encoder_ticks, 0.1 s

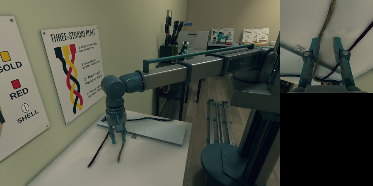R joints -50 90 185 185 0 -90 101, 587 631 828, 0 -1 -100, 78 62 0, 28. Torso joints 567. Base. Camera 314 1060 1271, 34 -83 -43, -93 -37 -2
1483,3071,185,185,2046,1021,3201,28,567,0,0,2048

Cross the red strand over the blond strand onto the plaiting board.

1474,3070,222,222,2045,1027,3432,28,567,0,0,2048
